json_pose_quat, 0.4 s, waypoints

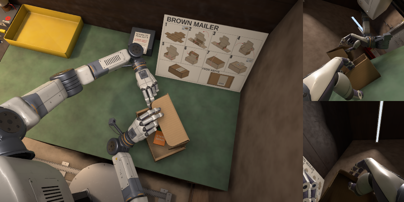R 485 163 1071, 100 8 0, 0 0 100, 19, tips 15 30 124, 25 63 126, 2 64 125, -10 42 57, -22 41 52. L 492 267 945, -4 -68 -73, 5 73 -68, 74, tips 15 -2 124, 24 -91 125, 6 -91 125, -10 -41 66, -22 -39 59. Base. Camera 357 -27 1871, 15 29 -94, 90 -43 1
{"right": {"position": [0.485, 0.163, 1.071], "rotation": [0.480, 0.480, 0.518, 0.521], "gripper": 0.019, "thumb": [0.015, 0.030, 0.124], "index": [0.025, 0.063, 0.126], "middle": [0.002, 0.064, 0.125], "ring": [-0.010, 0.042, 0.057], "little": [-0.022, 0.041, 0.052]}, "left": {"position": [0.492, 0.267, 0.945], "rotation": [0.011, -0.030, -0.930, 0.367], "gripper": 0.074, "thumb": [0.015, -0.002, 0.124], "index": [0.024, -0.091, 0.125], "middle": [0.006, -0.091, 0.125], "ring": [-0.010, -0.041, 0.066], "little": [-0.022, -0.039, 0.059]}, "base": [0.000, 0.000, 0.000]}

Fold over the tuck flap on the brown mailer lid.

{"right": {"position": [0.458, 0.165, 1.075], "rotation": [0.465, 0.498, 0.533, 0.503], "gripper": 0.070, "thumb": [0.014, 0.008, 0.124], "index": [0.024, 0.087, 0.125], "middle": [0.008, 0.097, 0.123], "ring": [-0.010, 0.040, 0.063], "little": [-0.021, 0.040, 0.057]}, "left": {"position": [0.491, 0.268, 0.939], "rotation": [0.014, -0.029, -0.933, 0.359], "gripper": 0.059, "index": [0.024, -0.084, 0.125], "middle": [0.006, -0.084, 0.125], "little": [-0.021, -0.039, 0.060]}}
